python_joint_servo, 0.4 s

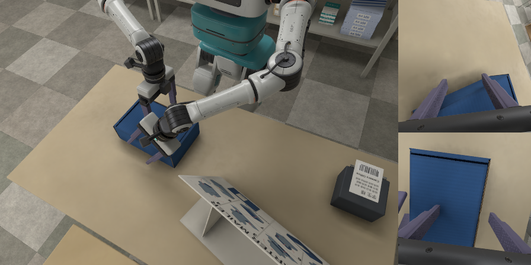R joints 98 8 -106 81 -82 76 -21, 491 2 86, 6 0 -100, -100 -3 -6, 114. L joints 82 22 -94 61 -72 48 -153, 644 24 65, 24 -55 -80, -13 -83 54, 80. Torso joints 342. Base. Camera 874 469 823, -43 -35 -83, -56 83 -6
right.servo_j([1.719, 0.148, -1.848, 1.409, -1.437, 1.321, -0.368])
right.gripper.move(0.114)
left.servo_j([1.425, 0.385, -1.636, 1.065, -1.257, 0.843, -2.677])
left.gripper.move(0.080)
torso.move(0.342)
base.move(0.000, 0.000, 0.000)

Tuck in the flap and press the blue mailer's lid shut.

right.servo_j([1.756, 0.157, -1.827, 1.429, -1.420, 1.350, -0.359])
right.gripper.move(0.115)
left.servo_j([1.477, 0.371, -1.612, 1.030, -1.239, 0.906, -2.672])
